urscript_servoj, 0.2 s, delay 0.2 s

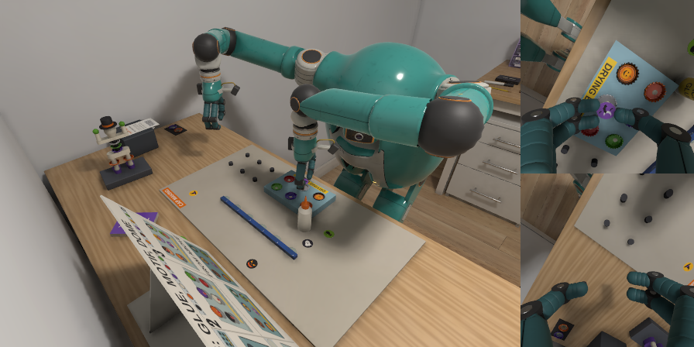R joints 99 96 -53 118 108 -99 10, 425 -320 119, -1 0 -100, 78 63 -1, 48, tips 0 -33 129, 12 32 130, -12 32 130. L joints 127 46 -84 117 -77 81 127, 383 11 46, -1 1 -100, 87 50 0, 17, tips 0 17 129, 12 -17 130, -12 -17 130. Torso joints 383. Base. Camera 880 442 557, -51 -63 -59, -75 66 -5
servoj([1.7222, 1.6739, -0.9202, 2.0577, 1.8822, -1.7218, 0.1814]) # right
rq_move(159) # right
set_thumb([0.000, -0.033, 0.129]) # right
set_index([0.012, 0.032, 0.130]) # right
set_middle([-0.012, 0.032, 0.130]) # right
servoj([2.2114, 0.8084, -1.4577, 2.0448, -1.3481, 1.4137, 2.2148]) # left
rq_move(220) # left
set_thumb([0.000, 0.017, 0.129]) # left
set_index([0.012, -0.017, 0.130]) # left
set_middle([-0.012, -0.017, 0.130]) # left
set_torso([0.383])
set_base([0.000, 0.000, 0.0000])

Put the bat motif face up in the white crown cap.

servoj([1.7217, 1.6751, -0.9200, 2.0581, 1.8826, -1.7212, 0.1810]) # right
rq_move(158) # right
servoj([2.1823, 0.8100, -1.4683, 2.0590, -1.3852, 1.3928, 2.1784]) # left
rq_move(225) # left
set_thumb([0.000, 0.016, 0.129]) # left
set_index([0.012, -0.015, 0.129]) # left
set_middle([-0.012, -0.016, 0.130]) # left
